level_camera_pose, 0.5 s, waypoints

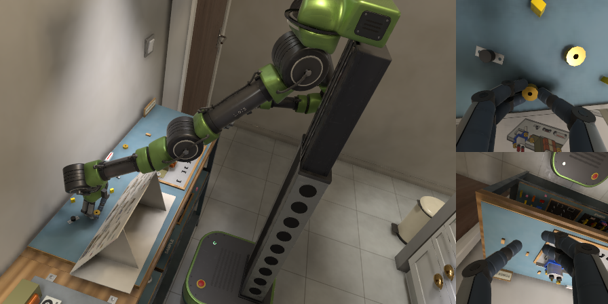R 165 879 1310, -33 94 9, 15 14 -98, 29, tips 0 -24 145, 12 22 146, -12 22 147. L -264 984 770, 0 100 0, 41 0 91, 13, tips 0 15 144, 12 -15 146, -12 -15 146. Base. Camera 1021, 13 62 77, 98 -21 0
R541720578467594509515514402029t500500500i500500500m500500500 L434746442500600500541500591013t500500500i500500500m500500500 B500500500

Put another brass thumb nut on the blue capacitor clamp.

Ri500501501m500501501 L434741443500600500541500591000t500482492i500515494m500517493
